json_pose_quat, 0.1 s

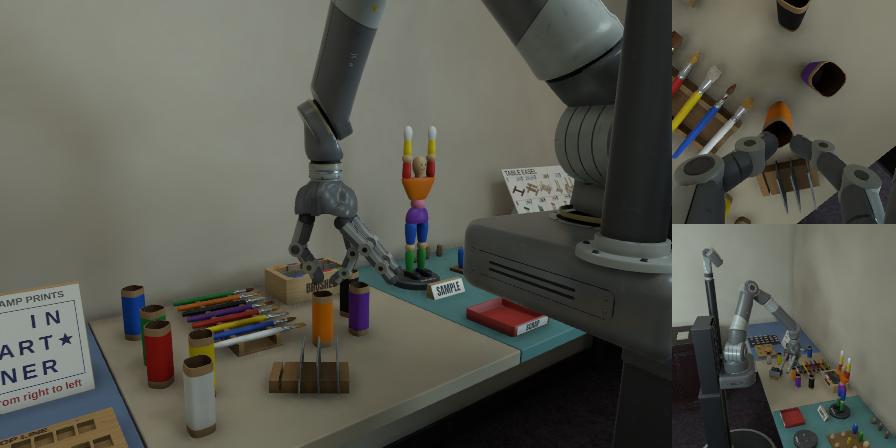R 444 219 139, 0 -2 -100, -69 -73 1, 11, tips 0 -18 175, 30 123 159, 0 16 178, -30 125 157. Base. Camera -312 592 403, 87 -45 -20, -46 -89 0
{"arm": {"position": [0.444, 0.219, 0.139], "rotation": [0.007, 0.929, -0.370, 0.005], "gripper": 0.011, "thumb": [0.000, -0.018, 0.175], "index": [0.030, 0.123, 0.159], "middle": [0.000, 0.016, 0.178], "ring": [-0.030, 0.125, 0.157]}, "base": [0.000, 0.000, 0.000]}

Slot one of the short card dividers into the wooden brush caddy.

{"arm": {"position": [0.385, 0.238, 0.135], "rotation": [0.004, 0.953, -0.304, 0.002], "index": [0.030, 0.126, 0.156]}}
